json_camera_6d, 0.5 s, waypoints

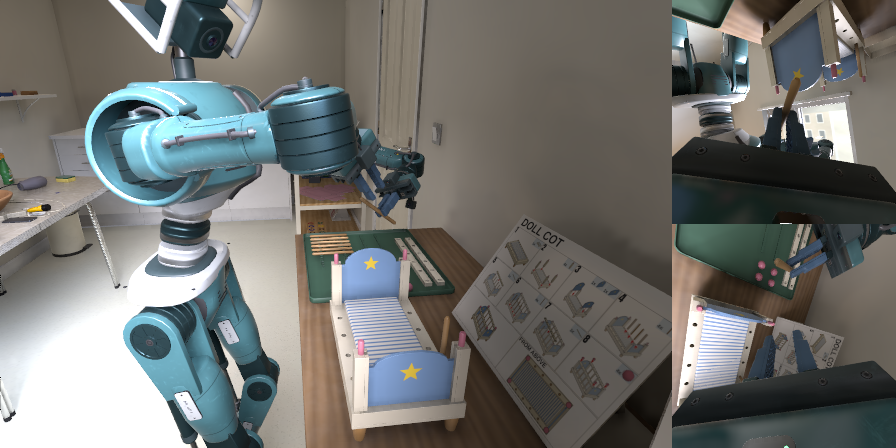R 82 -75 815, 49 63 60, 58 -75 31, 25. L 119 -33 975, -49 65 -57, 68 -13 -73, 8. Base. Camera 1352, 0 -94 -35
{"right": {"position": [0.082, -0.075, 0.815], "rotation": [-0.647, -0.194, 0.737, 0.582, -0.750, 0.313], "gripper": 0.025}, "left": {"position": [0.119, -0.033, 0.975], "rotation": [0.547, 0.747, 0.378, 0.676, -0.127, -0.726], "gripper": 0.008}, "base": [0.000, 0.000, 0.000]}

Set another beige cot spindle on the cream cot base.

{"right": {"position": [0.061, -0.113, 0.847], "rotation": [-0.548, -0.261, 0.795, 0.589, -0.795, 0.146], "gripper": 0.025}, "left": {"position": [0.140, -0.050, 0.927], "rotation": [0.468, 0.815, 0.343, 0.761, -0.174, -0.625], "gripper": 0.000}, "base": [0.000, 0.000, 0.000]}
